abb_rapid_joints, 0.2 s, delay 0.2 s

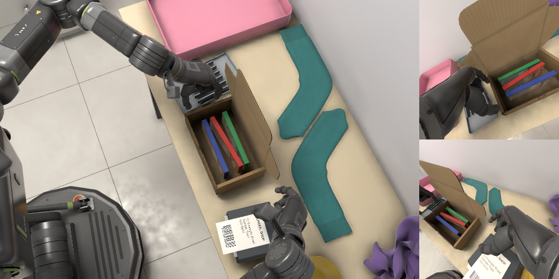R joints 85 28 -49 61 92 -78 16, 645 -112 144, -35 52 -78, 90 41 -13, 40, tips 15 9 125, 15 85 125, 6 43 75, -10 40 66, -21 39 60. L joints 90 52 -71 110 61 -76 70, 563 186 109, 1 -24 -97, -99 -14 2, 41, tips 15 -8 125, 15 -85 125, 7 -43 74, -10 -40 66, -21 -39 59. Torso joints 174. Base. Camera 456 -319 1206, 8 34 -94, 97 -24 0
T_ROB_R: MoveAbsJ [85.5,27.7,-49.3,60.8,92.1,-78.0,16.3], vmax, fine, tool0;
T_ROB_R: g_MoveTo 40.3;
T_ROB_R: Set_thumb [15.4,8.8,124.7];
T_ROB_R: Set_index [15.5,84.8,125.5];
T_ROB_R: Set_middle [6.2,43.4,74.7];
T_ROB_R: Set_ring [-9.6,39.8,66.4];
T_ROB_R: Set_little [-20.7,39.0,59.7];
T_ROB_L: MoveAbsJ [90.3,51.9,-71.0,110.1,60.7,-76.1,69.9], vmax, fine, tool0;
T_ROB_L: g_MoveTo 40.6;
T_ROB_L: Set_thumb [14.8,-8.5,124.7];
T_ROB_L: Set_index [15.1,-85.0,125.4];
T_ROB_L: Set_middle [6.6,-43.2,73.8];
T_ROB_L: Set_ring [-9.6,-39.9,65.7];
T_ROB_L: Set_little [-21.3,-38.7,59.3];
Set_torso [173.8];
Set_base [0.0,0.0,0.0];

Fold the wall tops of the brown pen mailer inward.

T_ROB_R: MoveAbsJ [88.5,20.9,-50.1,51.4,90.4,-77.1,13.7], vmax, fine, tool0;
T_ROB_R: g_MoveTo 39.9;
T_ROB_R: Set_thumb [15.4,8.7,124.7];
T_ROB_R: Set_index [15.5,84.9,125.5];
T_ROB_R: Set_middle [7.0,43.4,74.1];
T_ROB_R: Set_ring [-9.8,40.2,66.1];
T_ROB_R: Set_little [-21.3,39.0,59.7];
T_ROB_L: MoveAbsJ [86.9,51.8,-72.1,110.4,57.1,-73.6,71.2], vmax, fine, tool0;
T_ROB_L: Set_thumb [14.9,-8.6,124.7];
T_ROB_L: Set_index [15.1,-85.2,125.4];
T_ROB_L: Set_ring [-9.6,-39.9,65.2];
T_ROB_L: Set_little [-21.3,-39.2,58.9];
Set_base [0.0,-0.2,0.0];
